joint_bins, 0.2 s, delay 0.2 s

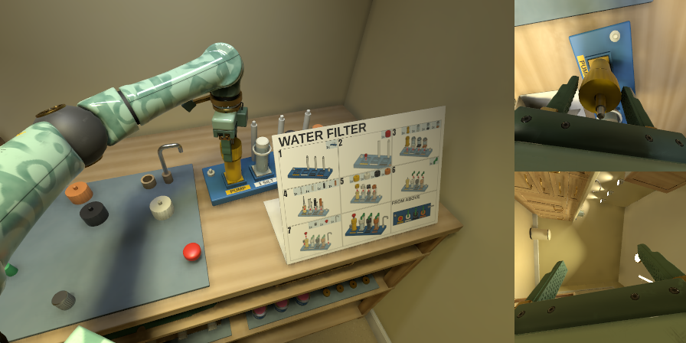R joints 5 21 -120 33 -64 109 -150, -191 -203 744, -79 54 29, 0 -47 88, 110. L joints 78 33 -68 70 112 -119 -3, 575 255 1013, 0 1 -100, 97 23 0, 65. Torso joints 386. Base. Camera 126 27 1426, 67 23 -71, 33 -94 0

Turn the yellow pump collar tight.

128 128 128 128 128 128 128 255 134 129 117 127 132 135 205 151 128 128 128 128
